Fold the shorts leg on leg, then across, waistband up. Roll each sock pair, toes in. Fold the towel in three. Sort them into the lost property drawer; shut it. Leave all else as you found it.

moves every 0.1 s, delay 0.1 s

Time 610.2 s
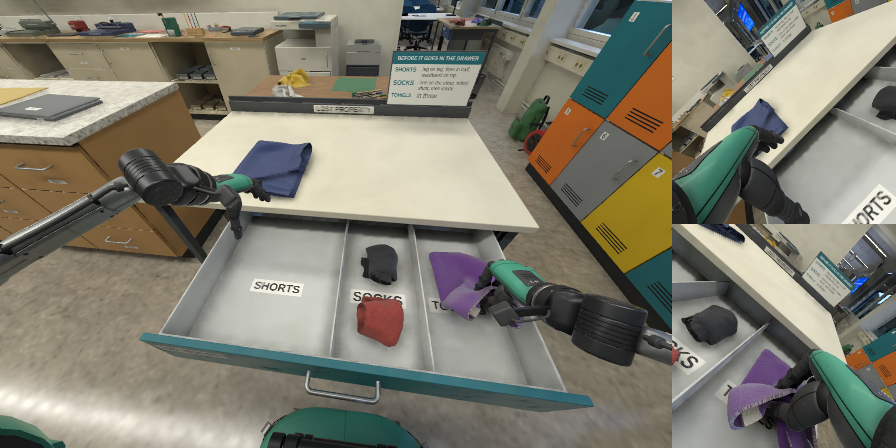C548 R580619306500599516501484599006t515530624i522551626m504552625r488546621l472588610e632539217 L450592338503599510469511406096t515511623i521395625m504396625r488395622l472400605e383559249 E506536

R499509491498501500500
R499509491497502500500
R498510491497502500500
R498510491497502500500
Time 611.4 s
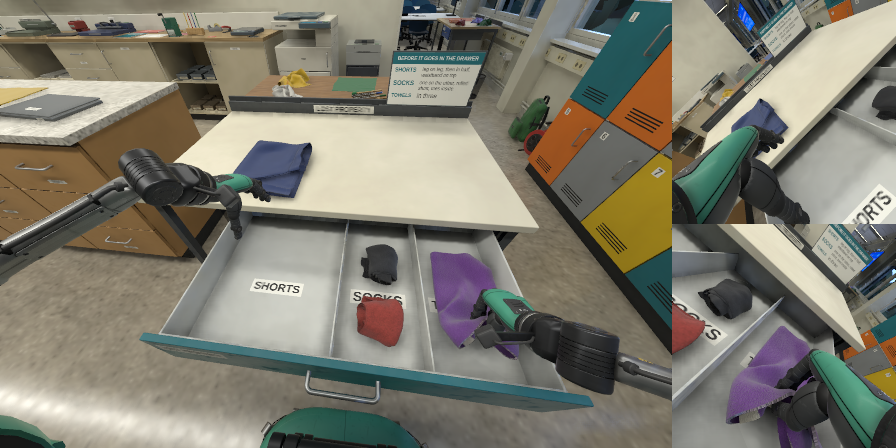C548 R578632295500600502508498600006t514530625i522551626m505551625r488546621l472588610e632542219 L450592338503599510469511406096t515511623i521395625m504396625r488395622l472400605e383559249 E506536

R498510492495501500500
R499510493496502500500
R499510493496501500500
R499510493496500500500
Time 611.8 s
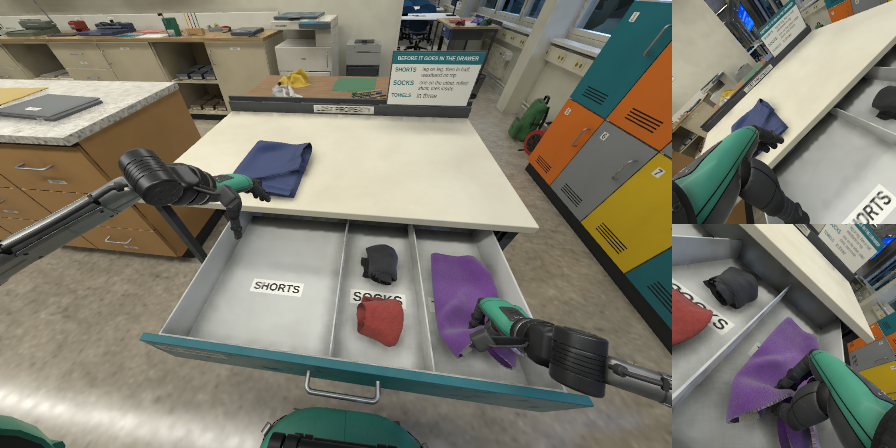C548 R577637291500600496510504599006t514529625i522550626m505551625r488546621l472588610e631544220 L450592338503599510469511406096t515511623i521395625m504396625r488395622l472400605e383559249 E506536

R499510493496500501500
R499509494497500501500
R500507496498500500500
R500504498498500500500
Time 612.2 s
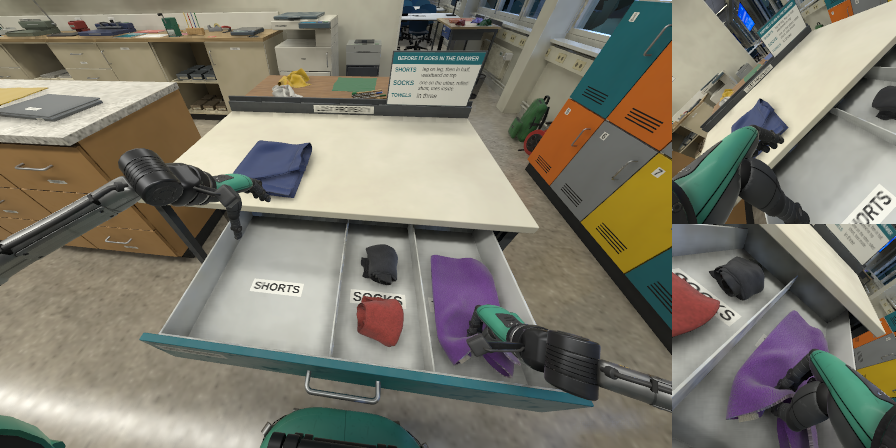C548 R577640289499600492509508599006t514529625i522550626m505551624r488546621l472588610e631545221 L450592338503599510469511406096t515511623i521395625m504396625r488395622l472400605e383559249 E506536

R500502499
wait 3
Rt505541482
Rt504534486i497483492m500495497r499503500
Rt502511497i500509502m499513502r497519503l500502499
